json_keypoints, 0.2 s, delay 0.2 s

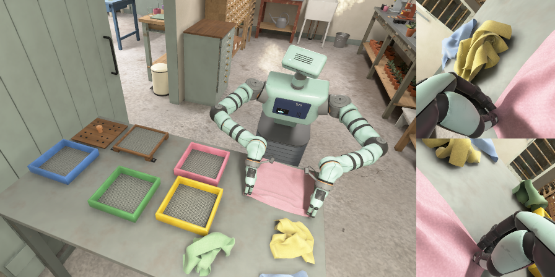R 691 -106 14, -1 0 -100, 100 0 -1, 0, tips 13 36 103, 17 47 105, 3 49 104. L 707 151 15, -1 0 -100, -99 12 1, 0, tips 13 -36 102, 18 -47 104, 4 -47 104. Base. Camera 1404 -91 858, -74 -22 -63, -32 94 4
{"right": {"points": [691.3, -106.4, 133.8, 680.5, -106.2, 13.9, 700.5, -106.3, 13.8], "thumb": [13.3, 35.5, 102.5], "index": [17.2, 47.2, 104.6], "middle": [3.3, 48.6, 104.1]}, "left": {"points": [708.1, 150.6, 134.5, 697.2, 152.3, 14.6, 717.1, 149.8, 14.4], "thumb": [13.4, -35.8, 102.3], "index": [18.1, -47.2, 104.3], "middle": [3.9, -46.8, 103.8]}, "base": [0.0, 0.0, 0.000]}

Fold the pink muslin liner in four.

{"right": {"points": [712.3, -118.5, 138.6, 701.4, -118.8, 18.6, 722.0, -117.6, 18.5], "thumb": [14.0, 42.9, 99.7], "index": [17.2, 42.4, 102.4], "middle": [3.3, 46.9, 103.4]}, "left": {"points": [714.8, 139.4, 139.0, 704.8, 140.7, 19.1, 724.7, 139.0, 19.0], "thumb": [14.4, -42.5, 99.7], "index": [17.5, -41.5, 102.3], "middle": [3.9, -45.3, 103.1]}, "base": [0.0, 0.1, 0.000]}
